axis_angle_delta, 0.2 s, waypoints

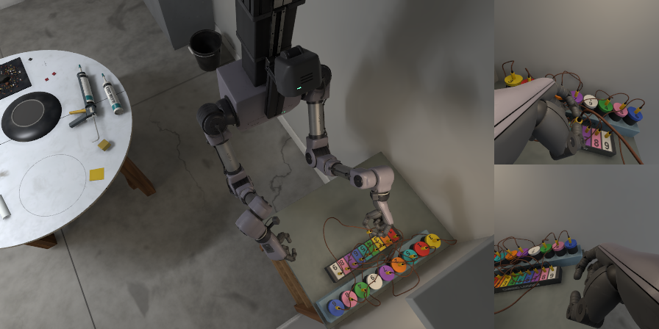R 562 -146 205, 9 70 -71, 96 -24 -12, 9, tips 15 29 108, 22 63 109, 5 44 74, -11 40 66, -27 38 59. L 647 136 220, 27 -68 -68, -87 -47 13, 0, tips 15 -36 108, 22 -56 110, 5 -45 63, -12 -43 56, -28 -40 51. Base. Camera 627 -358 1367, -35 16 -92, 44 90 -1

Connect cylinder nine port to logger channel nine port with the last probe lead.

right position: 0.0 0.0 0.0; rotation: 0.52 0.54 0.66 0.1; gripper: 0.9; thumb: 0.0 0.0 0.0; index: 0.0 0.0 0.0; middle: 0.0 0.0 0.0; ring: 0.0 0.0 0.0; little: 0.0 0.0 0.0
left position: 5.1 -0.8 0.5; rotation: -0.05 -0.09 0.99 10.2; thumb: 0.3 -1.4 -0.8; index: -0.1 1.3 -0.9; middle: 0.0 0.0 0.1; ring: 0.0 0.1 0.0; little: 0.0 0.0 0.0
base: 0.0 0.0 0.0
